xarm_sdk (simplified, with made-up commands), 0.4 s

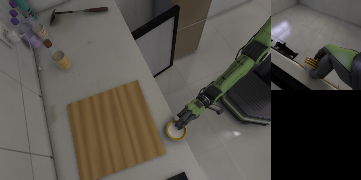R 829 -30 431, 91 9 -41, 40 4 91, 39, tips 15 16 125, 23 71 125, 6 70 125, -10 40 66. Base. Camera 1023 81 1254, -14 -41 -90, -83 54 -11
arm.set_servo_cartesian([829.2, -30.0, 430.8, 114.0, 0.2, 95.8])
arm.set_gripper_position(349)
arm.move_thumb(15.2, 16.3, 124.8)
arm.move_index(23.4, 71.3, 125.1)
arm.move_middle(6.1, 70.3, 125.4)
arm.move_ring(-9.9, 40.2, 66.1)
base.move(0.0, 0.0, 0.0)

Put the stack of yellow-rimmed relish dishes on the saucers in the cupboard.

arm.set_servo_cartesian([830.0, -30.2, 427.8, 113.8, 0.3, 95.7])
arm.set_gripper_position(269)
arm.move_thumb(15.2, 18.7, 124.6)
arm.move_index(23.4, 62.9, 125.6)
arm.move_middle(6.0, 62.1, 125.4)
arm.move_ring(-9.9, 40.2, 65.9)
base.move(0.2, 0.0, 0.0)
